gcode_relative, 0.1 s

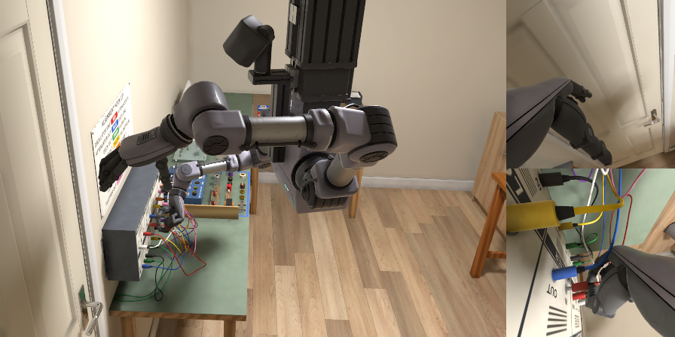R 444 -320 1040, 75 65 -8, -38 33 -86, 0, tips 13 39 107, 21 53 111, 5 45 63, -12 43 56, -28 40 50. L 502 367 1620, 13 -18 -98, -98 15 -16, 96, tips 15 12 123, 26 -105 124, 5 -106 125, -16 -106 122, -40 -102 103. Base. Camera 502 1241 2103, -23 -86 -47, -97 24 4

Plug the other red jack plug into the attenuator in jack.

T1 G91 G1 X3.4 Y0.0 Z1.6 A0.2 B-0.6 C0.0 S0.0
